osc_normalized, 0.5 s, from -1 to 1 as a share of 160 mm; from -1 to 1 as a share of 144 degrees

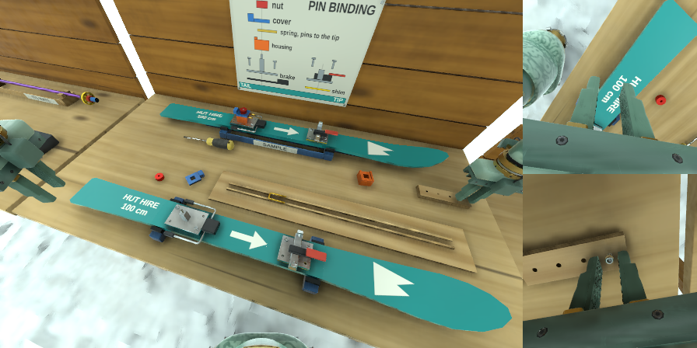R 512 -572 32, -1 0 -100, -29 -96 0, 20. L 432 403 189, 1 1 -100, 99 10 1, 24. Base. Head 0 49. Camera 222 0 502, 62 0 -78, 0 -100 0

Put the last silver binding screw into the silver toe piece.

[-0.002, 0.006, 0.079, 0.000, 0.000, -0.001, 1.00, 0.000, 0.000, 0.000, 0.000, 0.000, 0.000, 0.56, 0.000, 0.000, 0.000, 0.000, 0.000]
